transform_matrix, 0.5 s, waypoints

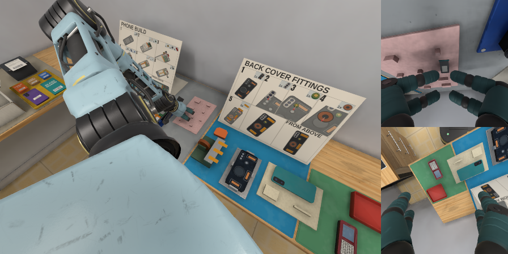R 545 -164 332, 0 0 -100, 0 100 0, 112, tips 19 -66 131, 19 66 131, -19 66 131, -19 -66 131. L 340 512 28, 56 20 -80, -28 96 5, 14, tips 19 15 109, 19 -15 109, -19 -15 109, -19 15 109. Base. Head 58 55. Camera 91 63 624, 30 48 -82, 85 -53 0
right matrix: -1.000 0.000 -0.002 0.545 0.000 1.000 -0.001 -0.164 0.002 -0.001 -1.000 0.332; gripper: 0.112; thumb: 0.019 -0.066 0.131; index: 0.019 0.066 0.131; middle: -0.019 0.066 0.131; ring: -0.019 -0.066 0.131
left matrix: -0.777 -0.278 0.565 0.340 -0.195 0.959 0.204 0.512 -0.599 0.049 -0.800 0.028; gripper: 0.014; thumb: 0.019 0.015 0.109; index: 0.019 -0.015 0.109; middle: -0.019 -0.015 0.109; ring: -0.019 0.015 0.109
base: 0.000 0.000 0.000
head: 1.012 0.961

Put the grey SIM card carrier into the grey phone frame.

right matrix: -1.000 0.000 -0.002 0.545 0.000 1.000 -0.002 -0.164 0.002 -0.002 -1.000 0.332
left matrix: -0.774 -0.344 0.531 0.338 -0.284 0.939 0.194 0.512 -0.565 -0.001 -0.825 0.013
